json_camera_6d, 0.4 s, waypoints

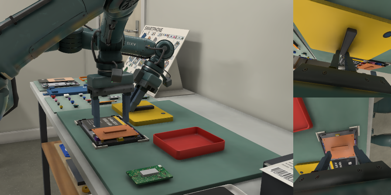R -91 58 890, 0 97 25, -87 12 -47, 70. L -52 29 1081, -51 86 -2, 42 24 -88, 17. Base. Camera 341, 2 -97 -25
{"right": {"position": [-0.091, 0.058, 0.890], "rotation": [0.488, 0.218, -0.845, -0.873, 0.119, -0.474], "gripper": 0.070}, "left": {"position": [-0.052, 0.029, 1.081], "rotation": [0.747, 0.458, 0.481, 0.420, 0.235, -0.877], "gripper": 0.017}, "base": [0.000, 0.000, 0.000]}

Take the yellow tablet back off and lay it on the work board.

{"right": {"position": [-0.082, 0.063, 0.891], "rotation": [0.419, 0.233, -0.877, -0.908, 0.093, -0.409], "gripper": 0.070}, "left": {"position": [-0.052, 0.031, 1.081], "rotation": [0.750, 0.453, 0.482, 0.420, 0.237, -0.876], "gripper": 0.000}, "base": [0.000, 0.000, 0.000]}
